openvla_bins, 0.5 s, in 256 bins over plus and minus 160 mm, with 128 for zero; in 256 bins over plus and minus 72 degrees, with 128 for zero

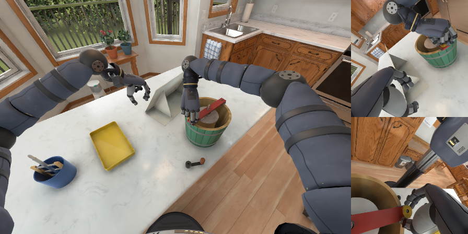R 77 3 589, 0 67 74, 2 74 -67, 26, tips 15 25 124, 24 66 125, 6 66 125, -10 43 56, -22 42 51. L -153 -75 566, 0 67 74, -74 50 -45, 34, tips 15 -23 124, 23 -71 126, 6 -71 126, -10 -40 67, -22 -39 60. Base. Head -2 48. Camera 663, 0 -67 -74

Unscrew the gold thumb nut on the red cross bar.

128 128 129 129 192 198 93 128 125 128 128 132 128 128 132 128 128 126 134 128 127 132 128 128 128 128 128 128 91 128 128 128 128 128 128 128 128 128 128 128 128 128 128 128 128 128 128 128 128
